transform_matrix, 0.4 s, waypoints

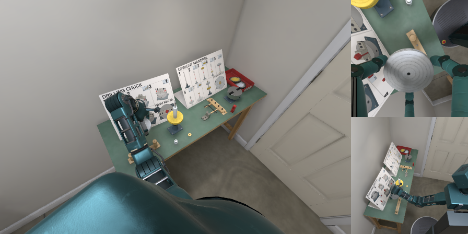R 246 474 214, 0 1 -100, -95 -33 0, 92, tips 0 -56 153, 46 27 152, -46 27 152. Base. Head 46 52. Camera 82 54 825, 42 44 -79, 72 -69 0
matrix: 0.325 -0.946 -0.002 0.246 -0.946 -0.325 0.007 0.474 -0.007 -0.001 -1.000 0.214; gripper: 0.092; thumb: 0.000 -0.056 0.153; index: 0.046 0.027 0.152; middle: -0.046 0.027 0.152
base: 0.000 0.000 0.000
head: 0.806 0.913

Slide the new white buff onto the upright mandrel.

matrix: 0.055 -0.998 0.001 0.394 -0.998 -0.055 0.004 0.484 -0.004 -0.001 -1.000 0.292; gripper: 0.077; thumb: 0.000 -0.048 0.153; index: 0.029 0.017 0.150; middle: -0.029 0.016 0.149
